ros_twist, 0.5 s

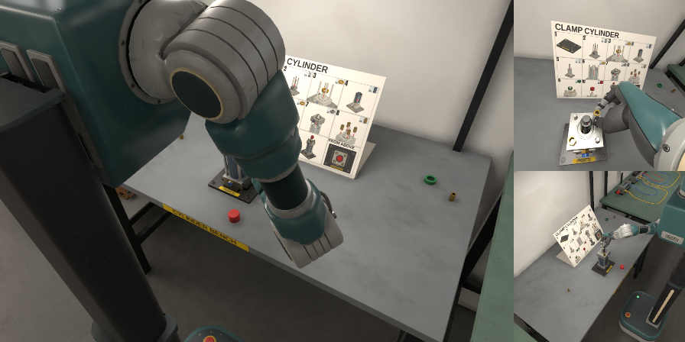R 430 85 192, 18 41 -90, 92 -40 0, 1, tips 13 35 125, 16 58 126, 7 45 63, -10 42 56, -22 42 51. Base. Camera -219 -387 771, 61 42 -67, 52 -85 -6

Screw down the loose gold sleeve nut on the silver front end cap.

twist: {linear: {x: -0.001, y: -0.003, z: 0.001}, angular: {x: 0.01, y: 0.01, z: -0.03}}
gripper: {position: 0.000}
thumb: {thumb_x: 0.004, thumb_y: 0.000, thumb_z: 0.000}
index: {index_x: 0.000, index_y: 0.000, index_z: 0.000}
middle: {middle_x: 0.000, middle_y: 0.000, middle_z: 0.000}
ring: {ring_x: -0.002, ring_y: 0.002, ring_z: 0.000}
little: {little_x: 0.000, little_y: 0.000, little_z: 0.000}
cmd_vel: {linear: {x: 0.000, y: 0.000}, angular: {z: 0.000}}
